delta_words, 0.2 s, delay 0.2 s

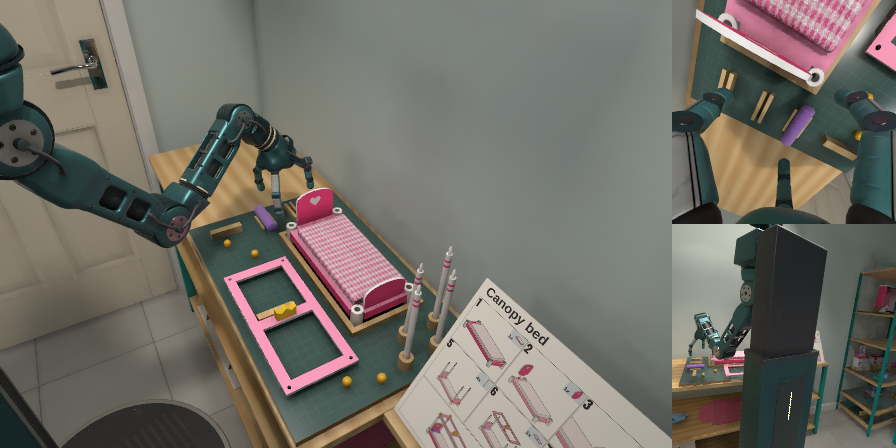R -118 672 966, 11 99 5, -88 12 -46, 128, tips 0 -73 153, 62 36 153, -62 36 153. Base. Camera 790, 1 62 78, 100 -2 0

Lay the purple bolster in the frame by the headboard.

R left 21 down 36 away 25 tipaway 1 ccw 3 open 1t500500500i500500500m500500500 B500500500
